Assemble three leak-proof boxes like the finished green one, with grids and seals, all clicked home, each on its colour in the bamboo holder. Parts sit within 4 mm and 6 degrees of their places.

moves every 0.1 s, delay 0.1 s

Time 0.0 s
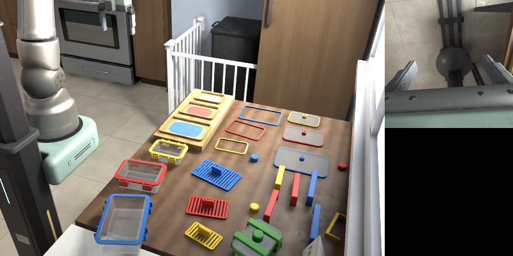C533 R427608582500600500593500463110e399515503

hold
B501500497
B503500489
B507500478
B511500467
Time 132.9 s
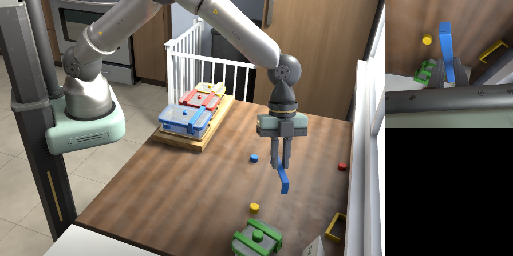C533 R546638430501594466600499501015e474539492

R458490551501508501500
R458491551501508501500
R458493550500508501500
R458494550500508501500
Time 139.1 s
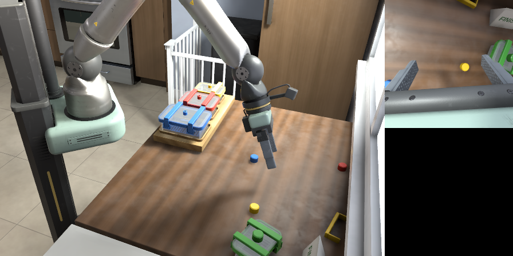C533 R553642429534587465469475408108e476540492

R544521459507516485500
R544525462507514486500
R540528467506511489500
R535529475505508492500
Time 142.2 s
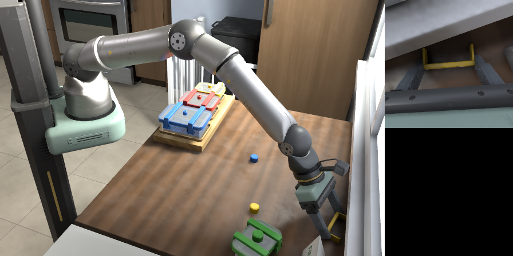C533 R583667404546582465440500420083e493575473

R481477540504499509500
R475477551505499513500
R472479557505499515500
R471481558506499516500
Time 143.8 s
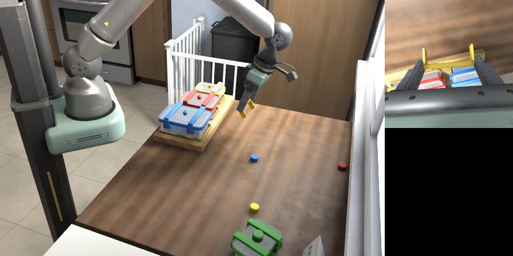C533 R534636503463593506456488411083e477539517

R469492562511498516500
R469495563511499516500
R470496562511499517500
R471500562512499517500
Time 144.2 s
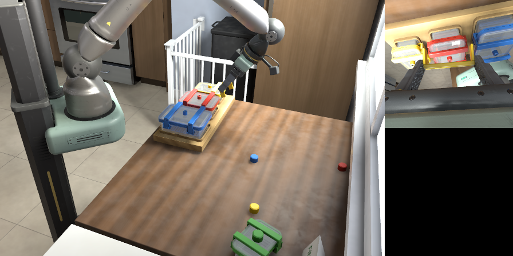C533 R520633531442580518461492408083e477540523

R472505560512500516500
R475513552510500513500
R480520542508500511500e513518515
R488521526505500507500
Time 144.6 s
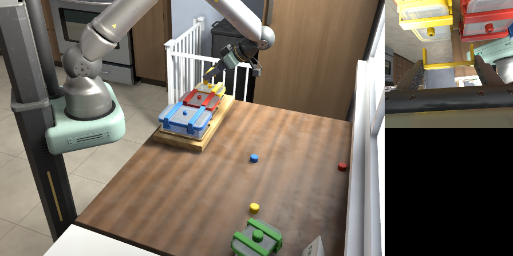C533 R509637555427562528463498407083e482546529

R495518511503500503500
R499510503
hold
hold
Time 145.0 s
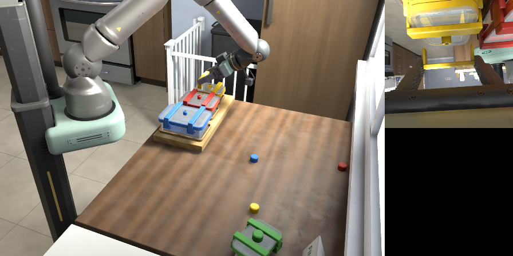C533 R507643560424557531463500407083e484549531

hold
R499507500
R499514500
R499517500
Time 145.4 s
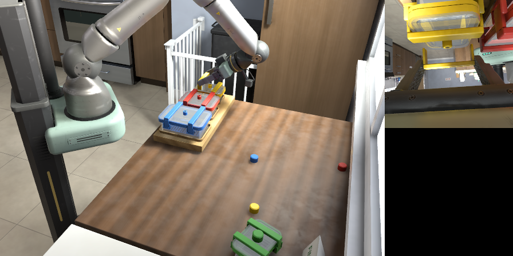C533 R506646560424557531463500407083e486551531

R499517500
R499516500
R500514500
R500509500
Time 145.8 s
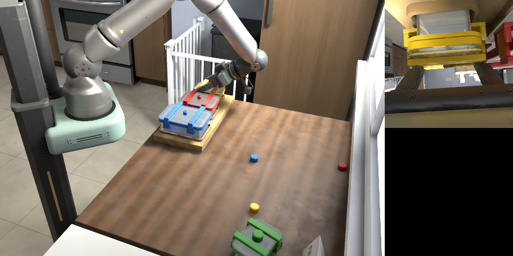C533 R506651560423556531463500407083e488554531

R500508500
R501502500
R501497500
R501496500
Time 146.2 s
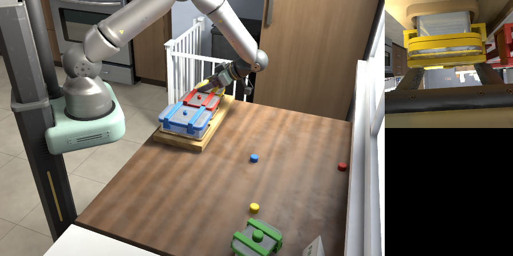C533 R506652560424557531463500407083e488554531

hold
hold
hold
R501501500
R501502500500500500510
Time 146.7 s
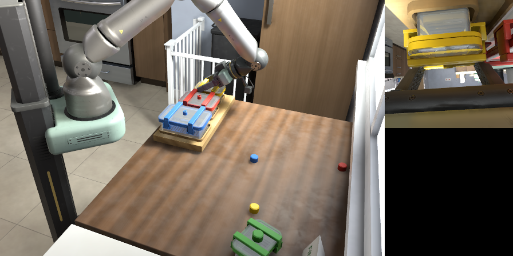C533 R506651560424557531463500407083e488554531

R500502499500500500509
hold
hold
R501498500
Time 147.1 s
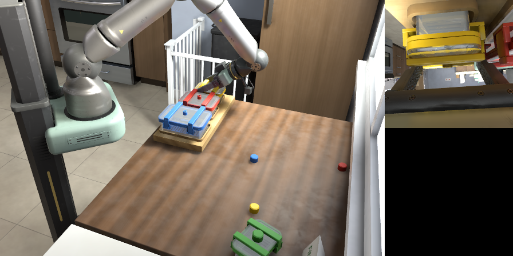C533 R506651559424557531463500407092e488554531

R505490498
R509481494499500500500
R513474482498500496500
R516473468497500491460
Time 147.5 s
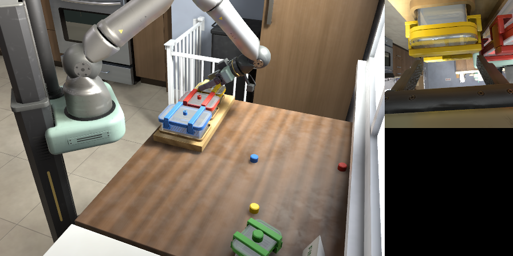C533 R509647558424557530463500407092e487552530

R520481452495499486460
R523492441494499483474
R524500436494499481500
R523504435493498481500
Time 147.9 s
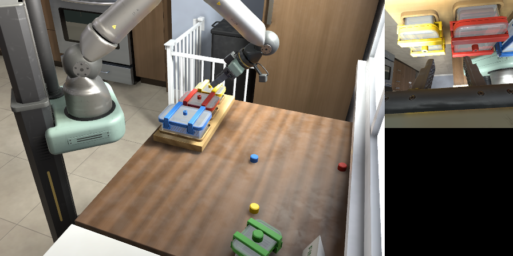C533 R519639535440576525464501407048e479542521

R524507436493498481500
R525510436493498481500
R525513435492498481500
R525515437492499481500
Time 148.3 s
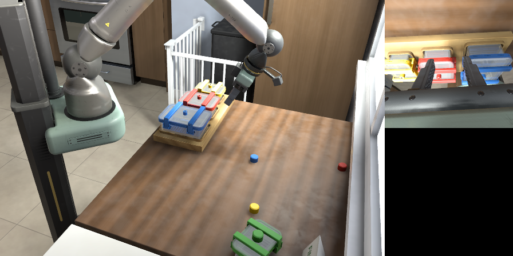C533 R530642506464592515467502406048e477538513

R525519438493499481500
R524524440493498482500
R520530448493498484500
R516533460494499487500
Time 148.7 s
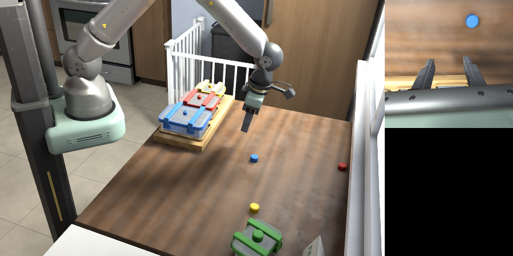C533 R539650482487599506469501405048e478540506

R510528476497500492500
R504521490499500496500
R502512498
hold
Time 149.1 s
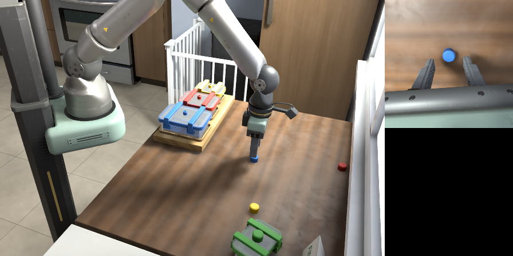C533 R544662469500600500470500405048e483545500

hold
hold
R500507501
R500514500
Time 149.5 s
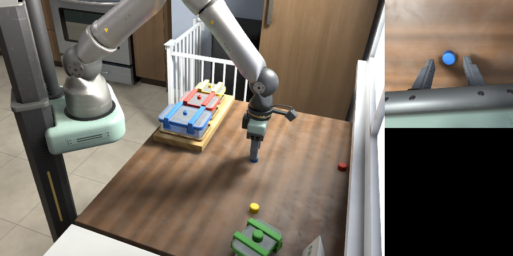C533 R544664470500600500470500405048e483545500

R500516500
R500513500
R500507500
R500502500
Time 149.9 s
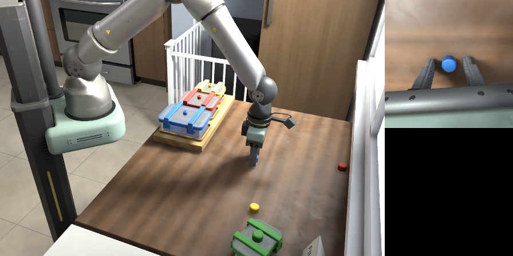C533 R544669470500600500470500405048e485548500

hold
R500500500500500500460
R500500500500500500460
R500500500500500500467
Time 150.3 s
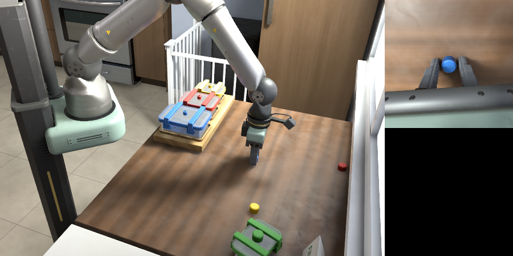C533 R544669470500600500470500405023e485548500

hold
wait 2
R499489500
R498476502
R491462506
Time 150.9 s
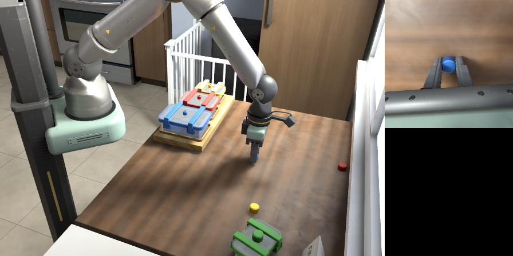C533 R544666470500600500470500405023e485547500

R481455511
R468455520500501501500
R457462527500502501500
R449472531500502501500
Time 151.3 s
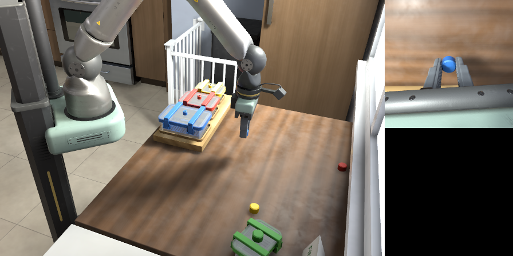C533 R533647476500600500469500405023e471534505

R445480534500502501500
R444487535500503501500
R444493535
R448501532500502500500
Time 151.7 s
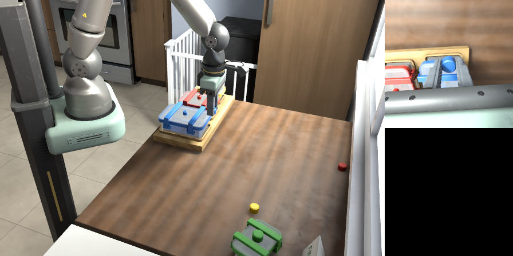C533 R506639493500600500465500406023e442518512

R455506528500502500500
R469509519
R483510511500501501500
R493507505
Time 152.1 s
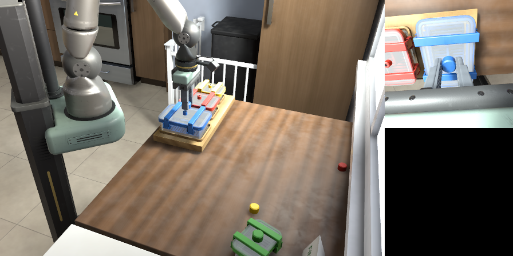C533 R491642502500600499463500407023e433515512

hold
hold
hold
R500507500
R500515499
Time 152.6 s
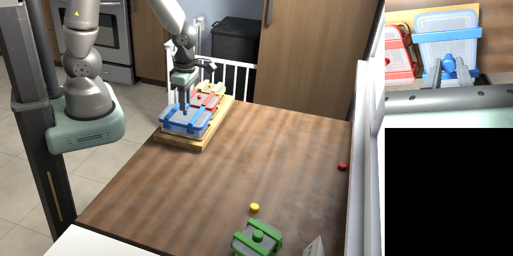C533 R491643502500600499463499407023e433515512

R500517500
R500514500
R500509500
R500506500
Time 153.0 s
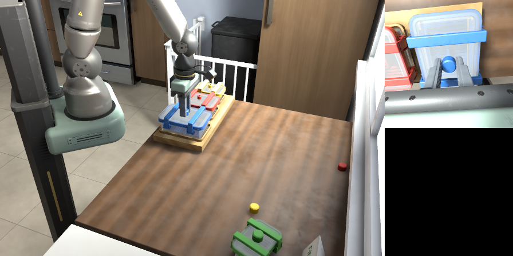C533 R491648502500600500463500407023e439517513

R500501500
R500497500500500500500
R500496500
R500496500
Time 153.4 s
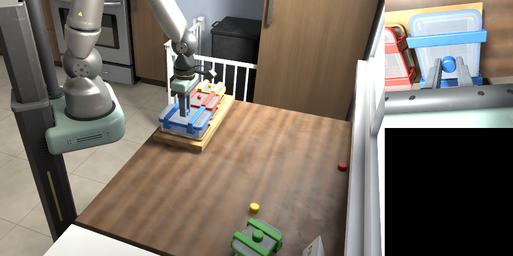C533 R491648502500600500463500407023e437516513

hold
hold
R501501500
R501502500500500500515
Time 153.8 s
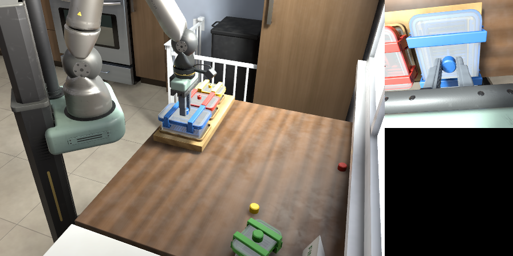C533 R491647502500600500463500407023e438516513

R501501500
R500500500
hold
R500499500
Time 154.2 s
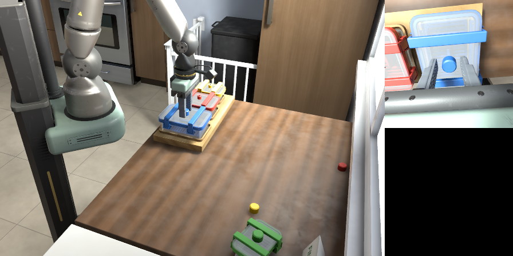C533 R491648502500600500463500407038e438517513

R500491500
R501482498
R508478485
R516480470500499500510
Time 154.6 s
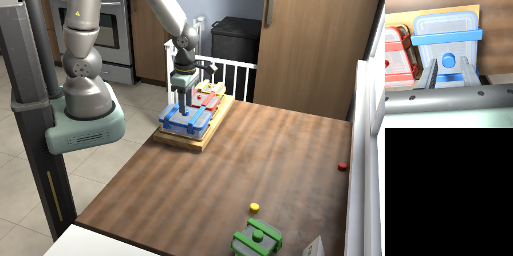C533 R493641500500600500463500407038e433515512

R523487457
R527494449
R530498445
R529501445500499500500
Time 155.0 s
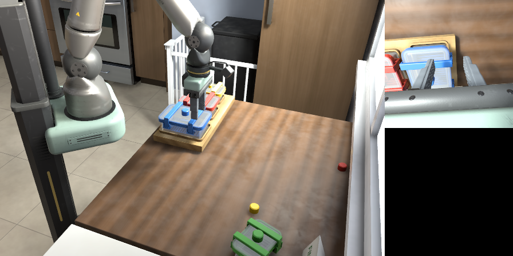C533 R504637478500600500463500407048e444518508

R529503446
R529505445
R529508446e538523480
R529510446
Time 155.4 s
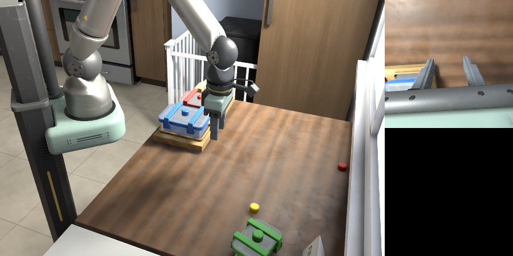C533 R517639454500600500464500407048e461527499

R529513447499499500500
R528516447
R527522450
R525527453500499499500
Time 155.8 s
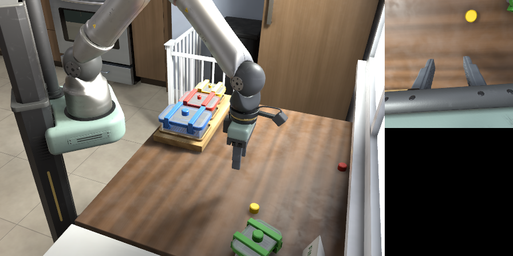C533 R530647430499600500465500406048e476542486

R521531463
R515533474
R508527487
R503519495
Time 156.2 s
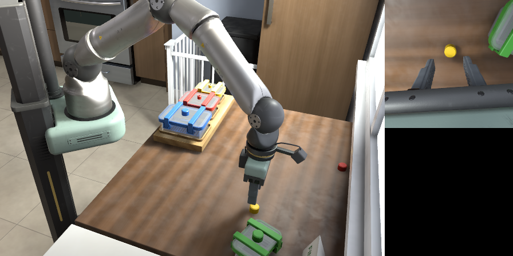C533 R537660418499600501466500406048e483556475

R501509499
hold
hold
hold
